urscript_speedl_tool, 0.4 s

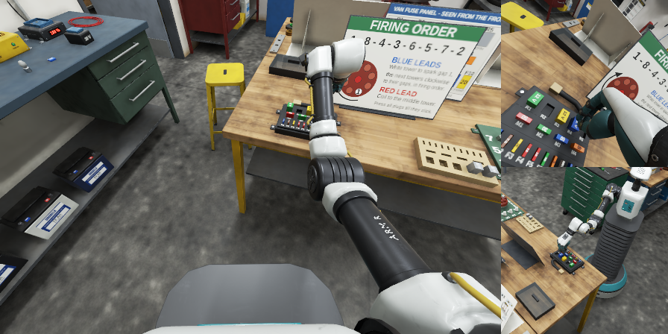R 256 425 605, 1 100 0, 30 0 95, 0, tips 15 41 124, 24 50 125, 6 49 125, -10 41 60, -22 40 55. Base. Camera 531, 0 81 59, 100 0 0

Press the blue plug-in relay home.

speedl(in_tool([-0.002, 0.002, 0.008, 0.00, 0.02, 0.00]), a=5)
rq_move(255)
set_thumb([0.000, 0.000, 0.000])
set_index([0.000, 0.000, 0.000])
set_middle([0.000, 0.000, 0.000])
set_ring([0.000, 0.000, 0.000])
set_little([0.000, 0.000, 0.000])
set_base([0.000, 0.000, 0.000])
